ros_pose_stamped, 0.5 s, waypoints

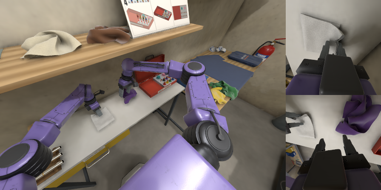R 558 -234 120, 3 26 -97, 26 -94 -24, 60. L 588 -24 28, -11 -1 -99, 99 12 -11, 28. Base. Head -38 48. Camera 112 -49 616, 53 -41 -74, -62 -79 0
right_pose: {position: {x: 0.5583, y: -0.2337, z: 0.1200}, orientation: {x: -0.983, y: -0.127, z: -0.034, w: 0.127}}
right_gripper: {position: 0.0599}
left_pose: {position: {x: 0.5877, y: -0.0243, z: 0.0276}, orientation: {x: -0.662, y: -0.748, z: 0.038, w: 0.038}}
left_gripper: {position: 0.0276}
base: {forward: 0.0000, left: 0.0000, turn_left: 0.000}
head: {pan: -0.665, tilt: 0.838}

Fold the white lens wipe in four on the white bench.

right_pose: {position: {x: 0.5581, y: -0.2333, z: 0.1202}, orientation: {x: -0.983, y: -0.127, z: -0.035, w: 0.126}}
left_pose: {position: {x: 0.6147, y: -0.0199, z: 0.0321}, orientation: {x: -0.662, y: -0.749, z: -0.029, w: -0.021}}
base: {forward: -0.0001, left: 0.0000, turn_left: 0.000}
